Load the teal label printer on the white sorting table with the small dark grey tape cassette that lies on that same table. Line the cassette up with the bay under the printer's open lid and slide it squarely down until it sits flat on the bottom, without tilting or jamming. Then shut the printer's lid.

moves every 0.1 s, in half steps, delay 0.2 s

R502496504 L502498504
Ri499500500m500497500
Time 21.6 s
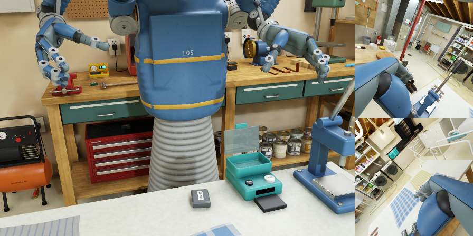C522 R425545484585539464453523415154t526483696i537667699m507668700r478668694e442435567 L596564505477558422404499528154t526517696i537333699m507332700r478331694e631447612

Ri496500500m500469498r500484502
Ri493500499m501430477r500434490
Ri491500499m503414440r502406454
Rm503438433r504420417
Rm503474452r504463426
Rm501494481
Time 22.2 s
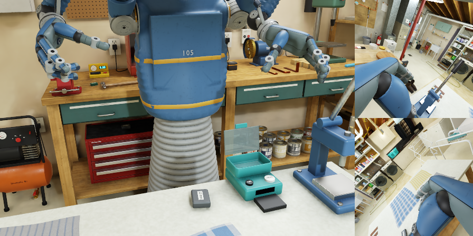C522 R425545484585539464453523415113t526482696i528667697m509576645r480571647e442435567 L596564505477558422404499528154t526517696i537333699m507332700r478331694e631447612

Rm500498490
Rm500500493r500500497
Rt500502501i500493502
R507500501497500504500t500510502i500483502
R518504495498498508500t500511502i500482502
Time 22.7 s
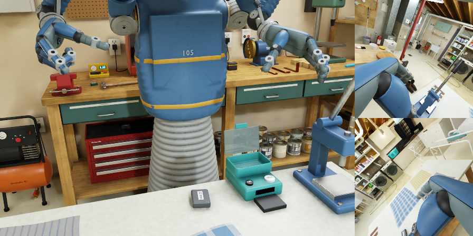C522 R425545484585539464453523415110t526482696i527667698m510570621r482564607e442435567 L596564505477558422404499528154t526517696i537333699m507332700r478331694e631447612

R534512487494496514500t500512501i500487500
R550518478493494522500t500511500i500489500
R565524470490494528500t500510500i500488500
R578530463487492532500t500510500i500488500
R589536459485492535500t500510500i500488500
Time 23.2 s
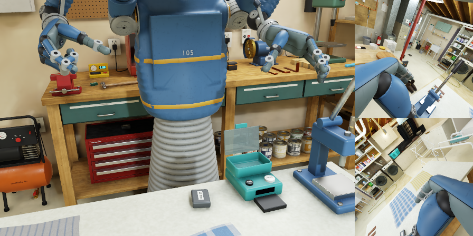C522 R429548482582544464453517413081t527500698i527642700m511570620r482564606e450437565 L596564505477558422404499528154t526517696i537333699m507332700r478331694e631447612

R596542456486492537500t500510500i500488500e605536494
R600546454486492537500t500509500i500488500e582524504
R602546453486492537500t500509500i500495500e558514510
R600548454486492534500t500510500i500495500e543510509
R600548454486494534500t500510500e538512507
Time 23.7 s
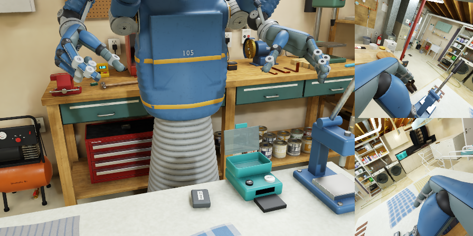C522 R445557473573559465457499410057t527514698i527623700m511570620r482564606e466442565 L596564505477558422404499528154t526517696i537333699m507332700r478331694e631447612

R597550453486494534500t499510500e537516501
R597550453486494534500t500501500i500496500m500500499e537520494
R597552453486492534500t500500499i499499500m500500499e539526488
R597554453488492533500t500502499i499498499e539532484
R597556453488492533500t500511499i500492499m500500497r500501497e541540478
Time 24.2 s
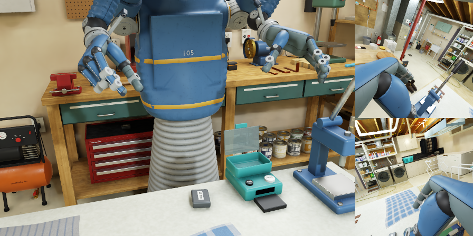C522 R465568463558572462464480409044t527525698i527619700m511570619r482564606e473444566 L596564505477558422404499528154t526517696i537333699m507332700r478331694e631447612

R595560452487492532500t500504500i500501500m500500501r500501500e545546474
R593560453487494532500r500500501e543550470
R590564452487494532500e544556468
R588568453490492532500e541558467
R587570454493492533500e539560466
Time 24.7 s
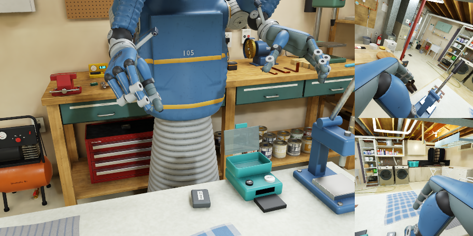C522 R480579454546579459474468409038t527531698i527619700m511570619r482565606e481451563 L596564505477558422404499528154t526517696i537333699m507332700r478331694e631447612

R584572453495492534500e536560465
R578576452501492536500e533562464
R570578454505490536500e526560464
R563578457510490536500e518560461 L496496502
R548572463512490532500e506554460
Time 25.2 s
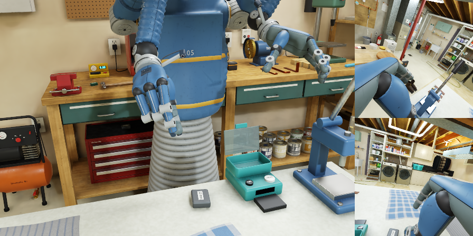C522 R495594445529587459487462409039t527530698i527620700m511570620r482564607e487461558 L596564505477558422404499528154t526517696i537333699m507332700r478331694e631446612

R536562470512492527500e501548463
R522548477511494521500e496540466
R514536484510494515500e493534470
R506522490507496510500e494526476
Re495520482
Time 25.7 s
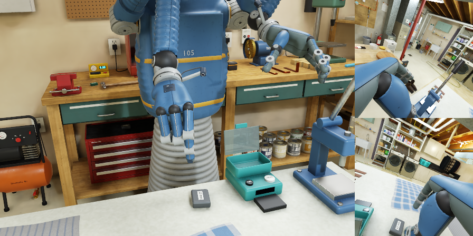C522 R503609438513594470500469405039t527530698i527620700m511570620r482564607e488467553 L596564505477558422404499528154t526517696i537333699m507332700r478331694e631446612

hold
hold
hold
hold
hold
hold
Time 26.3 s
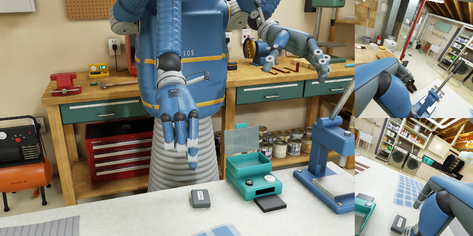C522 R504610438511595471501471404039t527530698i527620700m511570620r482564607e487468551 L596564505477558422404499528154t526517696i537333699m507332700r478331694e631446613

R494494501
hold
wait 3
R504504495505500502500t500508500i500495500e497516486
R512514485512500505500e499524480
R523526470524500510500e510544476
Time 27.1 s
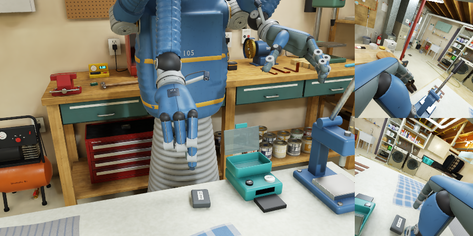C522 R503610437511595471501471404039t527530698i527620700m511570620r482564607e487468551 L596564505477558422404499528154t526517696i537333699m507332700r478331694e631446612

R530538459530500514500i500495500e531566477
R539546454535500515500t500504500m500500499r500500499
R540554456533500516500t500500501i500497500m499500500r499500500
R536560465527500513500t500503500i500497500m500500499r500500499
R526564477517500511500t500498500i500499500m500500501r500500501
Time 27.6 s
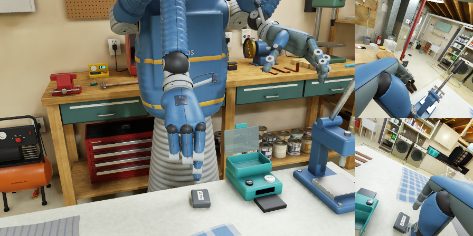C522 R509618431503600492503492400026t527540698i527613700m511570619r482564606e490478547 L596564505477558422404499528154t526517696i537333699m507332700r478331694e631446612

R514558488508500507500
R507548496
R500530500
hold
hold
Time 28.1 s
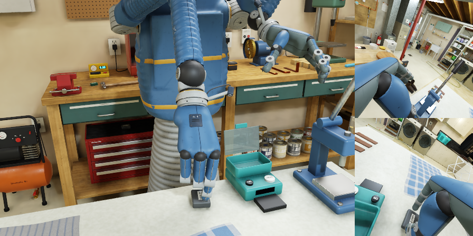C522 R512629428498600502503502400027t526538698i528612700m511570620r482564607e494491544 L596564505477558422404499528154t526517696i537333699m507332700r478331694e631446612

hold
hold
Rt500508500i500492500
Rt500512500i501489500
Rt500512500i501488500
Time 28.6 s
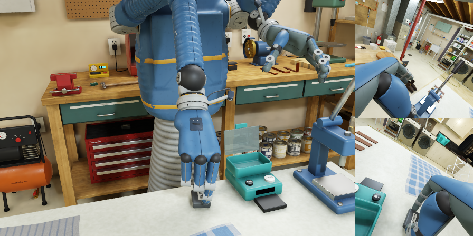C522 R512630428498600500503500400026t526539698i528611700m511570620r482564607e495491544 L596564505477558422404499528154t526517696i537333699m507332700r478331694e631446612

R497500504t500510500i501493500
Rt501503498i501495498m500500499r500500498
Rt501508497i502490497m500500495r500500495
Rt501512496i502486496m500499495
Rt501513497m500499495r500500495
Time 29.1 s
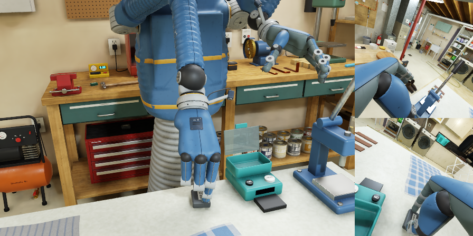C522 R512629428498600500503500400018t526544699i528606701m511570619r482564606e495491544 L596564505477558422404499528154t526517696i537333699m507332700r478331694e631446612

R497492504m500500495r500500495
R497478504502496499500m500500495
R498456505499490498500m500500495r500501495
R501430506494480497500m500500495r500501496
R507414512488470495500m500500495r500501496
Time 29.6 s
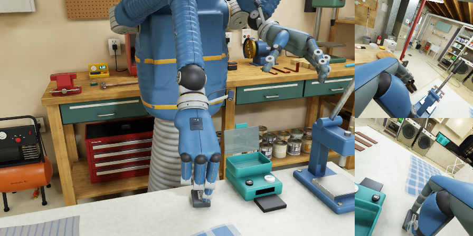C522 R512629428498600500503500400018t526543698i528605700m511569611r482565598e494490544 L596564505477558422404499528154t526517696i537333699m507332700r478331694e631446612

R511406517483462493500m500500495r500501496
R518408522480456492500
R522414525480454492500m500501497r500502497
R528420528480452492500
R531428529480452492500m500502498r500502499
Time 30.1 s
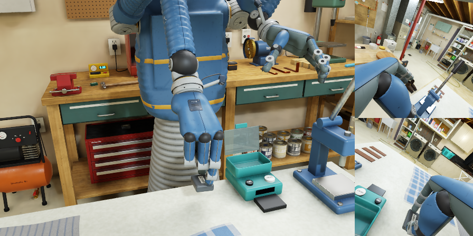C522 R514612430501599488527488404019t526543698i528605700m511570603r482567591e478472543 L596564505476558422404499528154t526517696i537333699m507332700r478331694e631446613

R536434529481452494500
R537440530484450495500
R539446531486450499500
R540450533488448499500
R542456532490448503500
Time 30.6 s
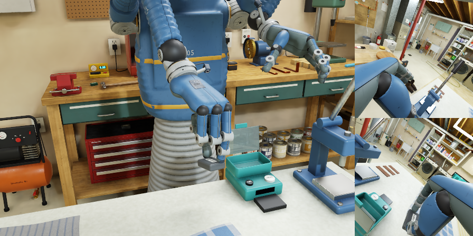C522 R521602435507597477552476418020t526543698i528605700m511572601r482569590e455464540 L596564505476558422404498528154t526517696i537333699m507332700r478331694e631446613

R542460532493448504500
R544466531497448506500
R544470531499448507500
R543472529505448509500
R539478527507448510500
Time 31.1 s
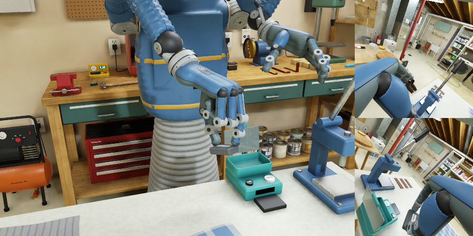C522 R530594441511596474579476444020t526543698i528605700m511572601r482569590e435468535 L596564505477558422404499528154t526517696i537333699m507332700r478331694e631446613

R537482523510450510500
R535486522513452511500
R535492522515452510500
R534498525517452511500
R534504525517452511500
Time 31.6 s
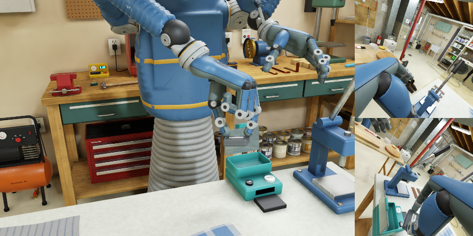C522 R538592446508598482594487469020t526543698i528605700m511572601r482569590e423487526 L596564505477558422404499528154t526517696i537333699m507332700r478331694e631446613

R534510525520454512500
R535516524520454512500
R534524525519454510500
R530532527515454508500
R525540525510456506500
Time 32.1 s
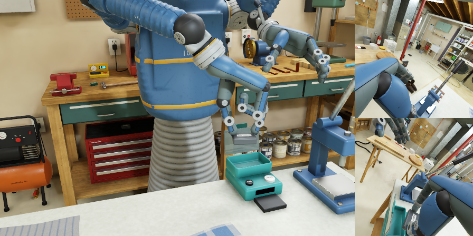C522 R544593450503600496600497498020t526543698i528605700m511572601r482569590e436504521 L596564505477558422404499528154t526517696i537333699m507332700r478331694e631446612

R517544523506462503500
R510546519502472504500
R504538516501484502500
R499524512
hold
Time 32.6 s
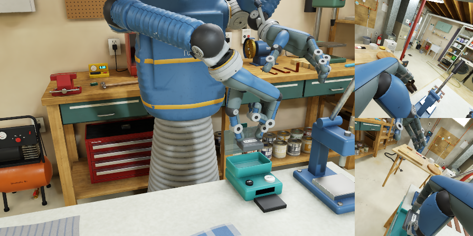C522 R548601454500600502597500524020t526543698i528605700m511572601r482569590e451516520 L596564505477558422404499528154t526517696i537333699m507332700r478331694e631446613

hold
hold
R494514506
R494532506498498501500
R492548506
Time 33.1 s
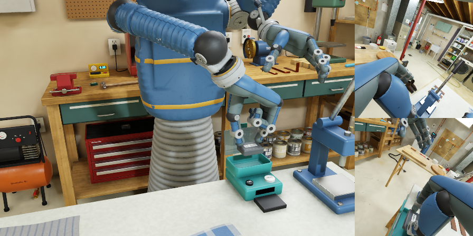C522 R549604455499600502597500526020t526543698i528605700m511572601r482569590e452517520 L596564505477558422404499528154t526517696i537333699m507332700r478331694e631446613

R494556506499498498500
R494552506
R495548507
R496538505
R496530505
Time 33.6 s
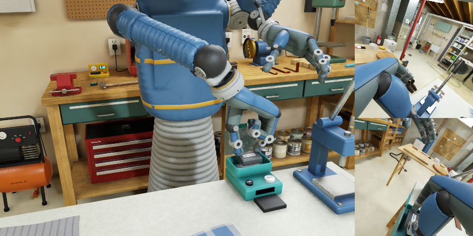C522 R548614455499600502596500527020t526543698i528605700m511572601r482569590e452523520 L596564505477558422404499528154t526517696i537333699m507332700r478331694e631446613

hold
R496508505
hold
hold
hold
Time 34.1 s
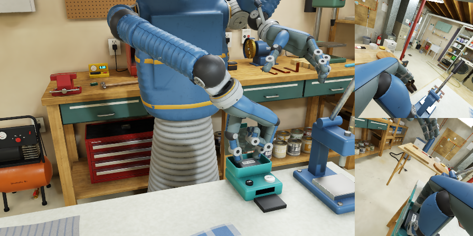C522 R548618455500600502596500527020t526543698i528605700m511572601r482569590e453525520 L596564505477558422404499528154t526517696i537333699m507332700r478331694e631446613

Rt501513497
Rt501509498i501492498m500500503r500499503
Rt500501499i499500499m500500507r500498508
Rt500495500i499506500m500496513r500496514
Rt500494500i499507500m500499514r500496511
R498498505t500493500i499507500r500499508
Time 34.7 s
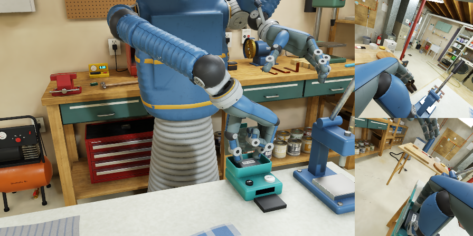C522 R548618455500600502596500527020t526543698i528607700m511570609r482566599e453525520 L596564505477558422404499528154t526517696i537333699m507332700r478331694e631446612

Rt500495500m499502505
Ri499500500m499500503
R496494505i500499500
R496482505i500498500m500500501
R496466505
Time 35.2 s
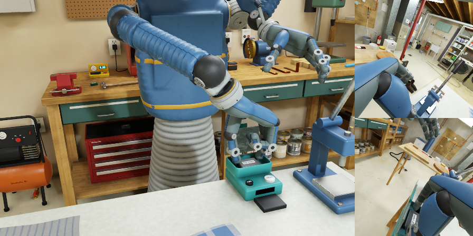C522 R548618455500600502596500527030t526536698i527614700m510569619r482565606e453525520 L596564505477558422404499528154t526517696i537333699m507332700r478331694e631446613

R495446507492500498500t500501500e479474500
R493428513484500495500t500499500i499501500e444452496
R491420521473500492500e411428495
R488416529467500488500t500499500
R486416534461502487500i500501500
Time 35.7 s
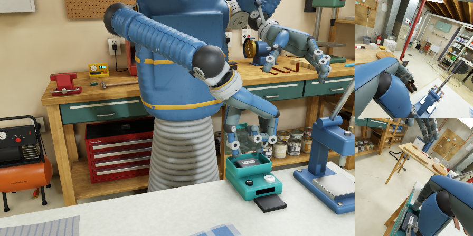C522 R548610456501600495596501527031t526535698i527614700m511570620r482565606e444517519 L596564505476558422404498528154t526517696i537333699m507332700r478331694e631446613

R484422542458502484500
R482430548455502483500
R482444555454500481500
R483460557454500481500
R485480558458498484500
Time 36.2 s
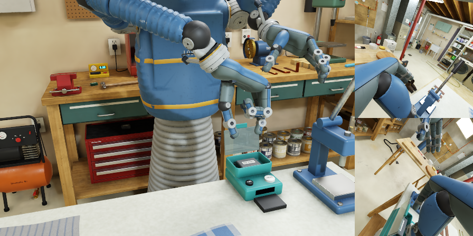C522 R546596461509594467597500524031t526535698i527614700m511570620r482565606e423494523 L596564505476558422404498528154t526517696i537333699m507332700r478331694e631446613

R487494552464498487500
R489504544473498492500
R492506532481498494500
hold
hold
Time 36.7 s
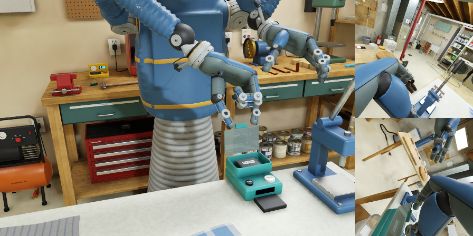C522 R544594468517582445597496525031t526535698i527614700m511570620r482565606e424473532 L596564505477558422404499528154t526517696i537333699m507332700r478331694e631446612

R497498506
hold
hold
hold
hold
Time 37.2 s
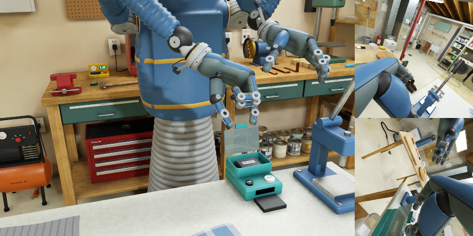C522 R544595469517581444597497525031t526535698i527614700m511570620r482565606e425471533 L596564505477558422404499528154t526517696i537333699m507332700r478331694e631446612

hold
R500496504
R501496506
hold
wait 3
R498498501t500506500i500493500
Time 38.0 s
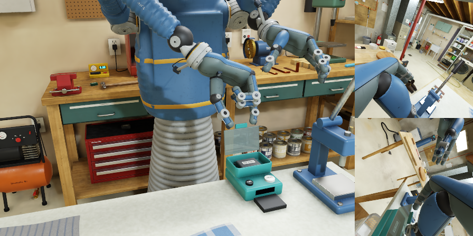C522 R544594469517581444597497525031t526535698i527614700m511570620r482565606e426471533 L596564505477558422404499528154t526517696i537333699m507332700r478331694e631446612

Rt500512500i501487500
Ri501487500
R498498501t501509500i501494500
R501496497t501500499i500498499
R502496487502500499500t501503499i501495498m500500497r500500498
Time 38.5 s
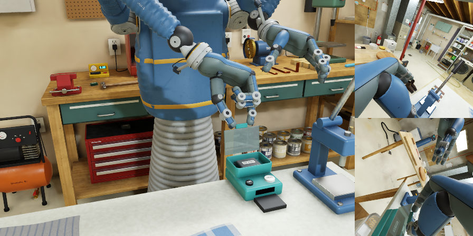C522 R544595469517581444597497525018t526543698i528605701m511570620r482565606e426471533 L596564505477558422404499528154t526517696i537333699m507332700r478331694e631446612

R507496476503500501500t501505498i501492498m500499495r500500495
R511496460505500502500i501494499m500499495
R513498448507500501500m500500495r500500495
R516504440507500501500m500500495r500500495
R515514433509500500500m500500495
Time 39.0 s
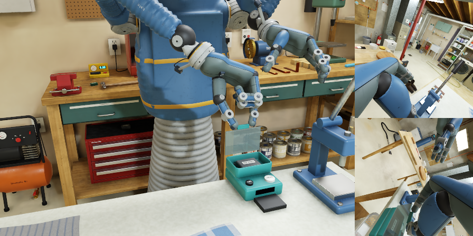C522 R546594464516583446597498525018t526542698i529603700m511569614r482565601e423478530 L596564505477558422404499528154t526517696i537333699m507332700r478331694e631446612

R515524431509500500500t501507499m500500495r500501496
R517534430509502500500t501506499m500500495r500501496
R516546433509502500500t501507499m500500495r500501496
R516554440509502500500i500494498m500500495r500501496
R512562446509500500500
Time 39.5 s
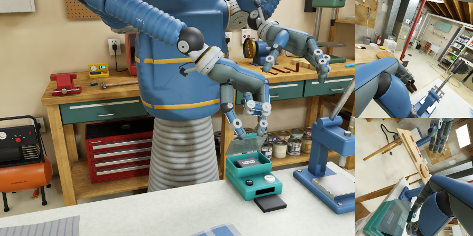C522 R549599450514587452597498525018t525543698i529603700m511570606r482566594e423498522 L596564505477558422404499528154t526517696i537333699m507332700r478331694e631446612

R510564459509500500500t502505499m500502497r500502497
R508566468507500501500
R505562479504502500500
R504556486504502500500
R501544493e528562494
